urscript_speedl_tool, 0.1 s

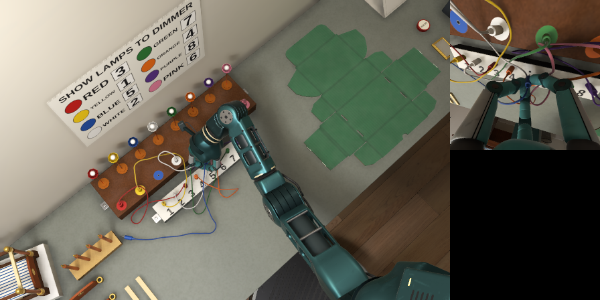R -63 1355 373, -5 97 -24, 94 12 31, 4, tips 0 -6 151, 16 9 152, -5 3 151. Base. Camera 2211, 0 96 30, 100 0 0

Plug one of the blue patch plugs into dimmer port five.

speedl(in_tool([0.001, -0.004, 0.017, 0.02, 0.06, -0.01]), a=5)
rq_move(226)
set_thumb([0.000, 0.000, 0.000])
set_index([0.000, 0.000, 0.000])
set_middle([0.000, 0.000, 0.000])
set_base([0.000, 0.000, 0.00])
